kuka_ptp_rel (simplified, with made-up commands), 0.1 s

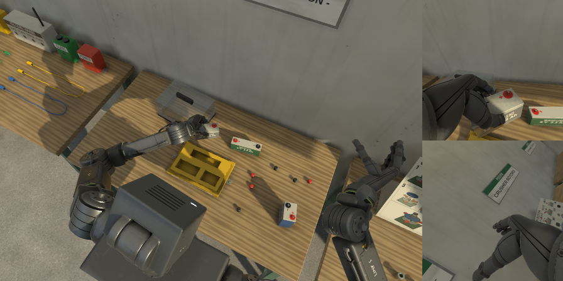R joints 31 68 3 138 24 -71 148, 496 -330 602, 89 43 13, 44 -90 -4, 81, tips 13 -10 103, 18 89 104, 3 90 105, -11 90 102, -24 88 86. L joints 35 42 -46 107 18 -65 95, 588 173 181, 32 -45 -84, -84 -55 -3, 37, tips 12 -13 105, 17 -63 106, 3 -63 106, -10 -63 102, -23 -62 92. Torso joints 829. Base. Camera 24 -142 1187, 45 23 -86, 46 -89 0

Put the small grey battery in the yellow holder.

R: PTP_REL {A1 0.16, A2 0.01, A3 -0.11, A4 -0.05, A5 0.04, A6 -0.02, A7 -0.01}
L: PTP_REL {A1 -2.11, A2 3.76, A3 -0.19, A4 2.48, A5 2.00, A6 4.05, A7 -1.78}
L: GRIP(22.1)
